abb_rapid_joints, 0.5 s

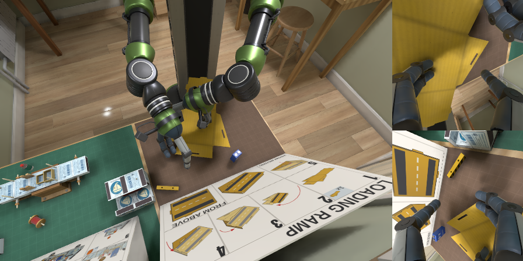R joints 8 -9 87 72 -29 88, 558 -220 861, 54 5 -84, -73 -46 -50, 66, tips 0 -42 146, 12 41 146, -12 42 147. L joints -33 15 60 64 -67 86, 430 -167 836, -9 -34 -94, -22 -91 35, 89, tips 0 54 145, 12 -53 147, -12 -53 147. Torso joints 754. Base. Camera 733 -212 1372, -43 11 -90, 24 97 0
T_ROB_R: MoveAbsJ [8.1,-8.6,87.0,71.6,-28.9,87.9], vmax, fine, tool0;
T_ROB_R: g_MoveTo 66.3;
T_ROB_R: Set_thumb [0.0,-41.7,145.6];
T_ROB_R: Set_index [11.5,40.9,146.3];
T_ROB_R: Set_middle [-11.5,42.3,146.6];
T_ROB_L: MoveAbsJ [-32.7,15.4,59.6,64.1,-66.6,85.5], vmax, fine, tool0;
T_ROB_L: g_MoveTo 89.3;
T_ROB_L: Set_thumb [0.0,53.5,145.3];
T_ROB_L: Set_index [11.5,-53.0,146.5];
T_ROB_L: Set_middle [-11.5,-52.6,146.6];
Set_torso [754.3];
Set_base [0.0,0.0,0.0];

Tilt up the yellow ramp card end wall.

T_ROB_R: MoveAbsJ [7.2,-10.9,89.1,78.4,-27.9,79.8], vmax, fine, tool0;
T_ROB_R: g_MoveTo 63.4;
T_ROB_R: Set_thumb [0.0,-42.0,145.6];
T_ROB_R: Set_index [11.5,41.4,146.7];
T_ROB_R: Set_middle [-11.5,36.5,146.3];
T_ROB_L: MoveAbsJ [-32.1,15.9,57.1,66.3,-66.7,82.5], vmax, fine, tool0;
T_ROB_L: g_MoveTo 94.4;
T_ROB_L: Set_index [11.5,-56.9,147.3];
T_ROB_L: Set_middle [-11.5,-58.0,146.6];
Set_base [0.1,-0.1,0.0];
